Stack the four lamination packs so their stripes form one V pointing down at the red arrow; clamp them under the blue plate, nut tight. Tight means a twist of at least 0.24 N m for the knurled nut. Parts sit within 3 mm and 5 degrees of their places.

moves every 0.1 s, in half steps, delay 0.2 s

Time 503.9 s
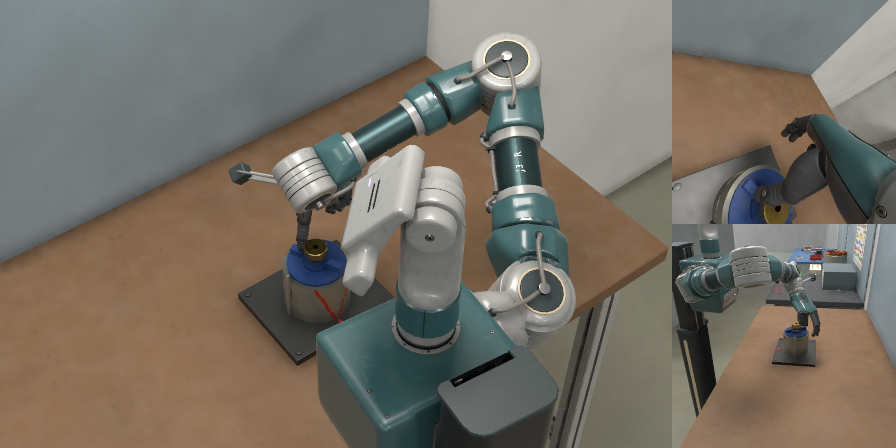C548 R487828547499600500524500597080t526500624i523596625m506596625r490540566l478539559e556760550

R531502485t486496500
R526502478t487491499
R515502473t488487499
R504500473t492488498
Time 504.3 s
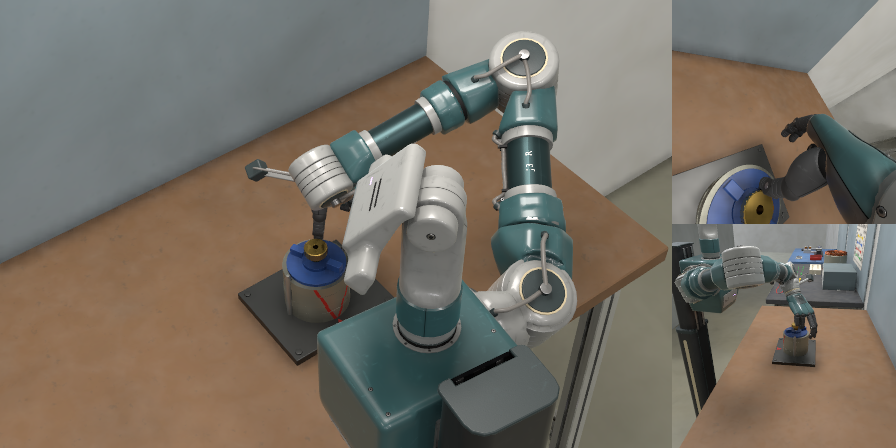C548 R493828548499600500525500597070t522511625i523596625m506596625r490540566l478539559e562759550

R494500478t497492499
R487500482t503498500
R480500486t505500501
R474500492
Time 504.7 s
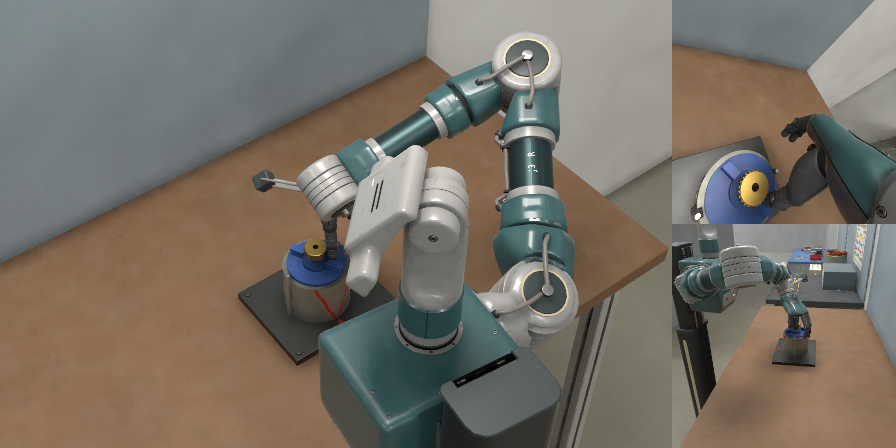C548 R495828543499600500524500597084t510497624i523596625m506596625r490540566l478539559e561759550

R470498499t505502500
R469498506t508503501
R474498516t510506501
R479498525t511508502
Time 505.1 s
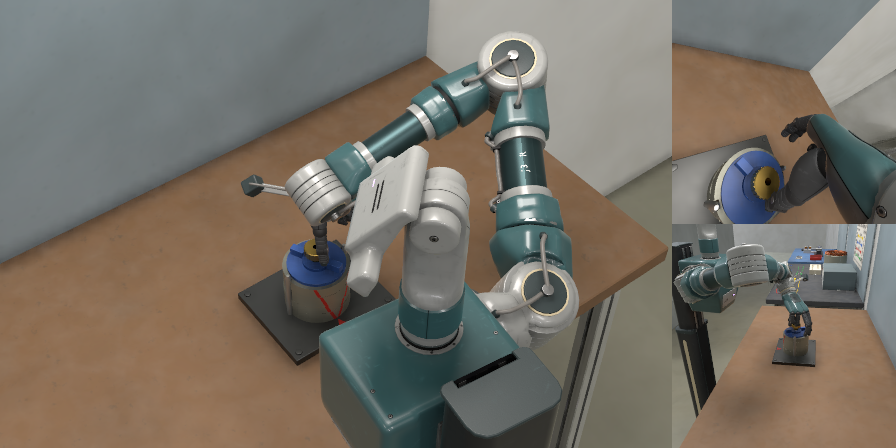C548 R491829541500600500523500597087t508493623i523596625m506596625r490540566l478539559e556759550

R491498530t510512502
R505500530t503513502
R517500519t498512502
R524498509t494510501
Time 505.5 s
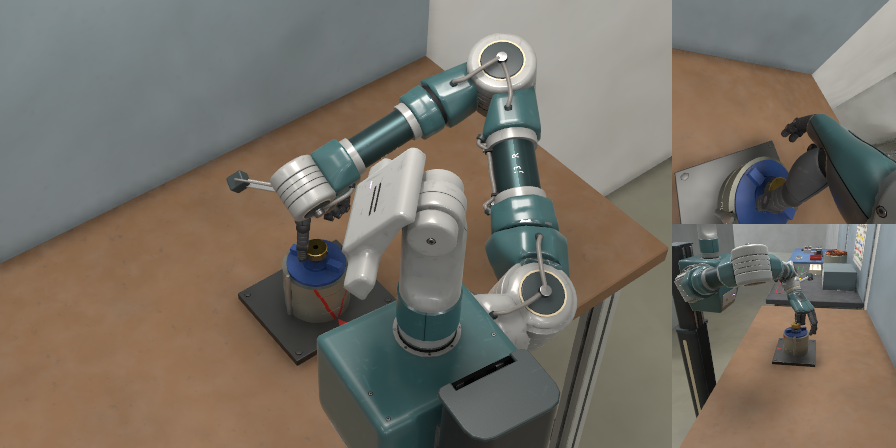C548 R486829544500600500523500597088t522492623i523596625m506596625r490540566l478539559e553759550

R530498501
R534500493t491501500
R532500486t488496500
R526502478t486491500
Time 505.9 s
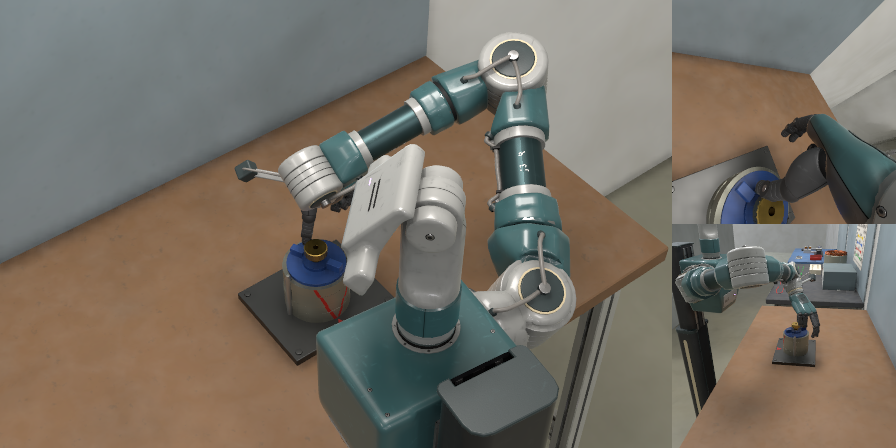C548 R489828548499600500524500597074t527507625i523596625m506596625r490540566l478539559e558760550

R516502474t486487499
R508500474t491487498
R501500484t499494499
Rt505498500
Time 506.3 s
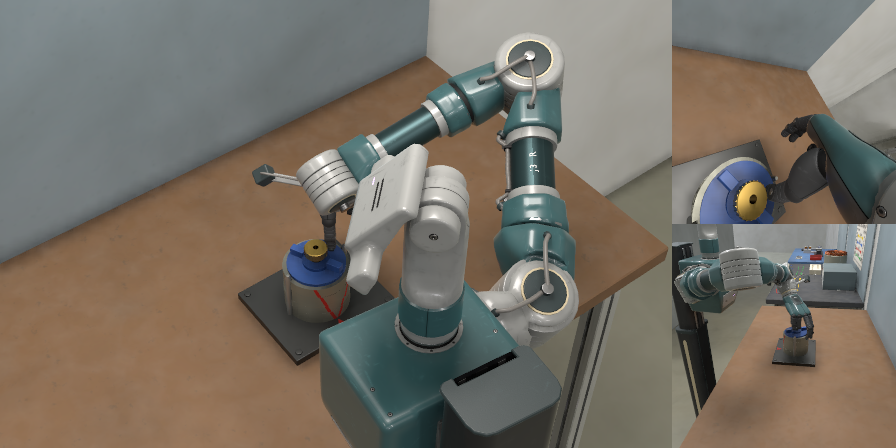C548 R495829545499600500524500597078t512503625i523596625m506596625r490540566l478539559e562760550

hold
hold
R494498489t502501500
R485496483t502501500
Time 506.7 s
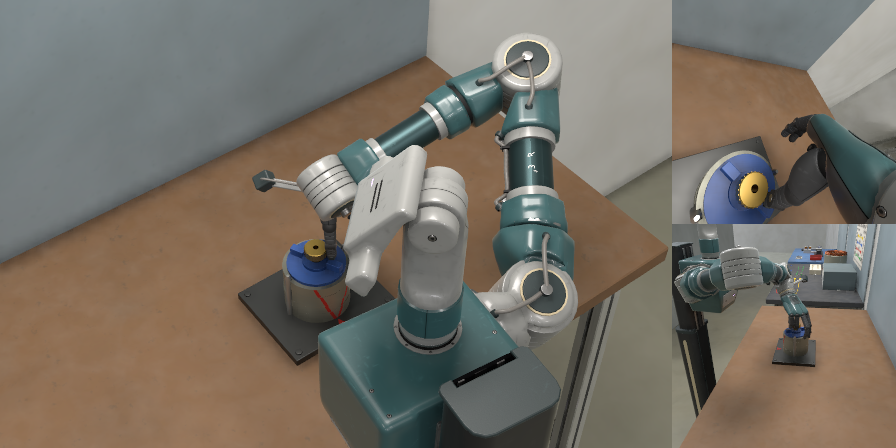C548 R495829543500600500524500597084t513497624i523596625m506596625r490540566l478539559e562760550

R477496484t503501500e474490498
R473498491
R470498499
R469498506t508501501
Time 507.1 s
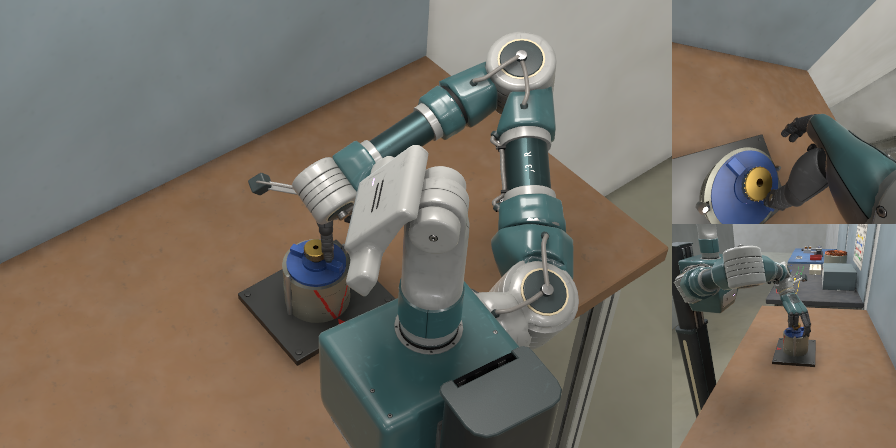C548 R493828541500600500523500597083t511498624i523596625m506596625r490540566l478539559e559759550

R471498516t510503502
R477498525t512507502
R489498529t512511503
R502500527t506515503
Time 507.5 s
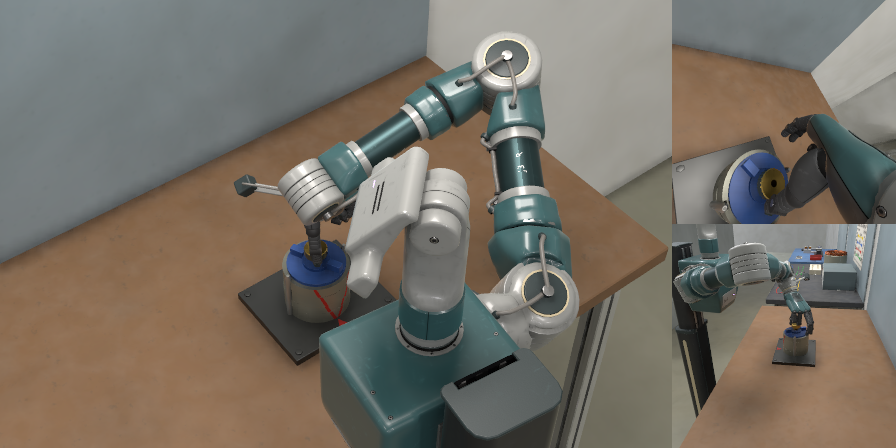C548 R488828541500600500522500597091t510489622i523596625m506596625r490540566l478539559e554759550

R515500519t500514502
R523498511t496511501
R528498502
R530500495t492501500
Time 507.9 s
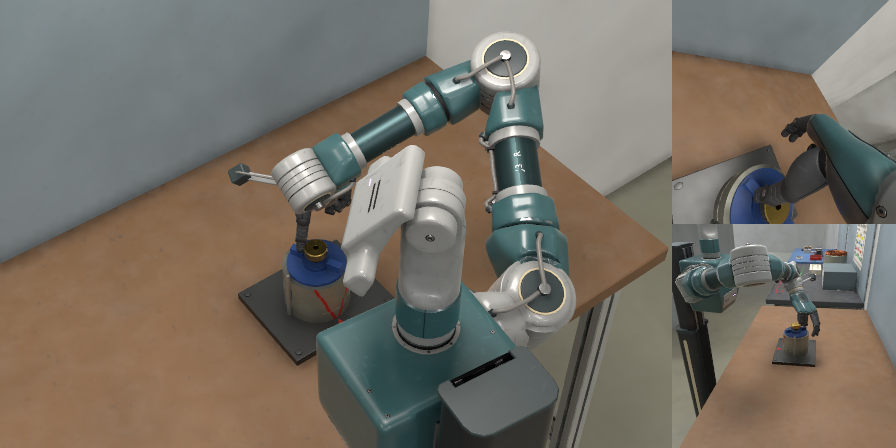C548 R487829547499600500524501597081t526500625i523596625m506596625r490540566l478539559e555759550

R531500488t490496500
R526502481t487492500
R519502474t485488499
R511502471t487486498
